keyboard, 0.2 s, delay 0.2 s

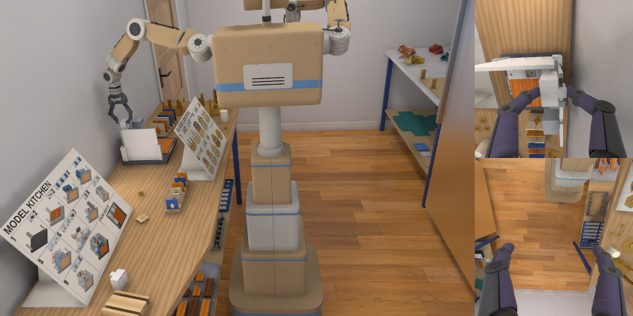R 249 560 1964, 0 100 0, -100 0 8, 126, tips 0 -74 146, 0 74 147. L -623 732 1761, 0 100 0, -100 0 7, 35, tips 0 26 145, 0 -26 146. Base. Camera 959, -3 49 87, 100 7 0

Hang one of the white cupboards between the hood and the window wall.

L> d1 x15
